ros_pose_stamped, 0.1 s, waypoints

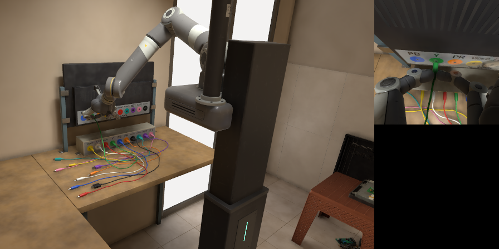R 710 166 185, 71 3 -71, 5 -100 0, 3, tips 0 -17 159, 30 126 156, 0 9 161, -30 124 157. Base. Camera -623 775 675, 69 -65 -33, -66 -74 8
pose: {position: {x: 0.7098, y: 0.1661, z: 0.1852}, orientation: {x: -0.924, y: -0.021, z: -0.382, w: 0.010}}
gripper: {position: 0.0030}
thumb: {thumb_x: 0.0000, thumb_y: -0.0170, thumb_z: 0.1592}
index: {index_x: 0.0303, index_y: 0.1258, index_z: 0.1558}
middle: {middle_x: 0.0000, middle_y: 0.0093, middle_z: 0.1612}
ring: {ring_x: -0.0303, ring_y: 0.1243, ring_z: 0.1574}
base: {forward: 0.0000, left: 0.0000, turn_left: 0.000}

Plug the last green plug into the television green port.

pose: {position: {x: 0.7098, y: 0.1661, z: 0.1852}, orientation: {x: -0.923, y: -0.020, z: -0.383, w: 0.009}}
gripper: {position: 0.0000}
thumb: {thumb_x: 0.0000, thumb_y: -0.0181, thumb_z: 0.1597}
index: {index_x: 0.0303, index_y: 0.1261, index_z: 0.1556}
ring: {ring_x: -0.0303, ring_y: 0.1253, ring_z: 0.1569}
base: {forward: 0.0001, left: 0.0000, turn_left: 0.000}
